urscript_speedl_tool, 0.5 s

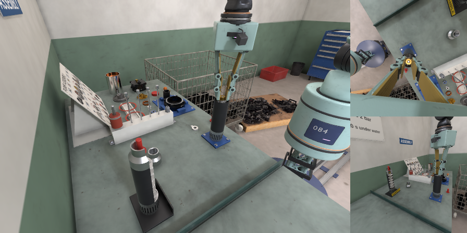R 182 277 580, 0 100 0, -100 0 8, 21. Base. Camera 508, 0 55 83, 100 1 0

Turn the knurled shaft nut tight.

speedl(in_tool([0.000, 0.000, 0.001, 0.00, 0.00, 1.54]), a=5)
rq_move(237)
set_base([0.000, 0.000, 0.000])
